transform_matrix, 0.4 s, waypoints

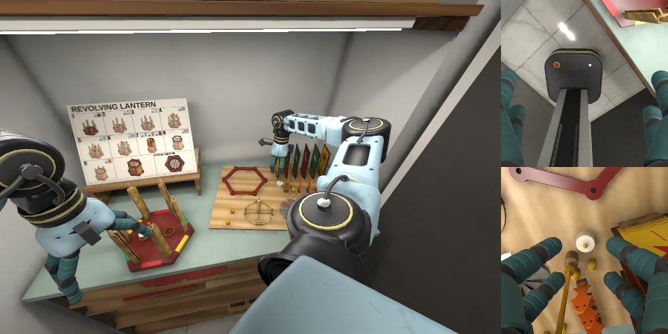R 300 -670 921, -1 1 -100, 22 -98 -1, 38, tips 19 -27 131, 19 27 131, -19 27 131, -19 -27 131. L 404 -80 1084, 0 0 -100, 0 -100 0, 112, tips 19 66 131, 19 -66 131, -19 -66 131, -19 66 131. Base. Head -60 39. Camera 96 -77 1427, 39 -67 -63, -86 -50 0
right matrix: 0.976 0.216 -0.005 0.300 0.216 -0.976 0.008 -0.670 -0.003 -0.009 -1.000 0.921; gripper: 0.038; thumb: 0.019 -0.027 0.131; index: 0.019 0.027 0.131; middle: -0.019 0.027 0.131; ring: -0.019 -0.027 0.131
left matrix: 1.000 0.000 -0.002 0.404 0.000 -1.000 0.002 -0.080 -0.002 -0.002 -1.000 1.084; gripper: 0.112; thumb: 0.019 0.066 0.131; index: 0.019 -0.066 0.131; middle: -0.019 -0.066 0.131; ring: -0.019 0.066 0.131
base: 0.000 0.000 0.000
head: -1.044 0.684

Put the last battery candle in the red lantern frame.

right matrix: 0.972 0.233 0.002 0.300 0.233 -0.972 -0.005 -0.671 0.000 0.006 -1.000 0.831; middle: -0.019 0.026 0.131
left matrix: 1.000 0.000 -0.001 0.404 0.000 -1.000 0.001 -0.080 -0.001 -0.001 -1.000 1.084
head: -1.041 0.685
